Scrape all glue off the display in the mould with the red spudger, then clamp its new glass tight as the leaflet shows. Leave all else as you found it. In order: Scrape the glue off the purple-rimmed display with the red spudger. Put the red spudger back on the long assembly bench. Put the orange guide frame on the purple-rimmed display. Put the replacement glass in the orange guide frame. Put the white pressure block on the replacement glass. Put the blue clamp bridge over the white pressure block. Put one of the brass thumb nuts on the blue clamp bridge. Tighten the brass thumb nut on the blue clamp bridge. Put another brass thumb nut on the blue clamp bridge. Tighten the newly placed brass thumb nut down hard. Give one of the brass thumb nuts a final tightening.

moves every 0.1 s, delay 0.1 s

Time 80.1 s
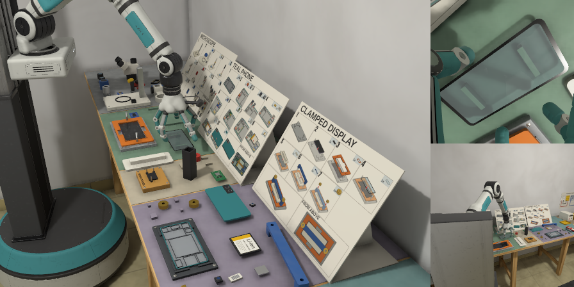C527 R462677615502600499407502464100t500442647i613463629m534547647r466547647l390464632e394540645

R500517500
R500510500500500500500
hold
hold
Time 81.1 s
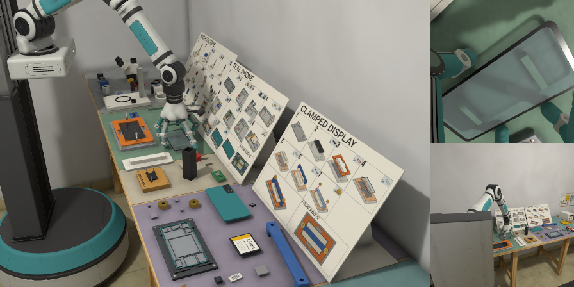C527 R462683615500600500407500464093t500446647i613463629m532544647r468544647l391465633e398546643

Rt500505500m497496500r503496500
Rt500505500m497496500r503496500
Rt500505500m497496500r503496500
Rt500501500m500499500r500499500
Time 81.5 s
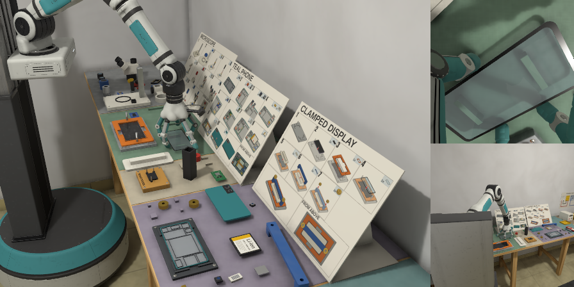C527 R462683615500600500407500464082t500451647i613463629m529540647r471540647l391465633e398546643

Ri499501501l497499497
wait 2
Ri498501501
R499495500i498500502l497499498
R499491500
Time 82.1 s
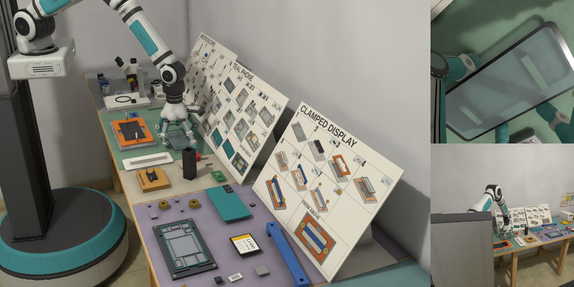C527 R462683615500600500407500464083t500451647i610464631m529540647r471540647l392465633e398546643

R499488501i499500501
R499487501i500501500l499500499
R499485500i501500499l501500501
R499483500i500500499
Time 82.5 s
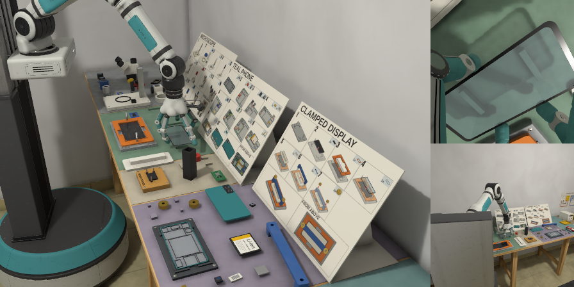C527 R462678615500600500407500464083t500451647i609465632m529540647r471540647l390464631e396543644

R499489500i499500500
Rl499500499
R499499500l499500499
hold
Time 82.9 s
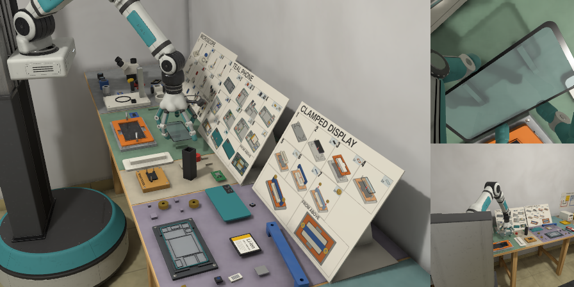C527 R462674615500600500407500464083t500451647i609465632m529540647r471540647l391465633e395541644

R498497501
R491491504
R481484507
R471479511
R463478514
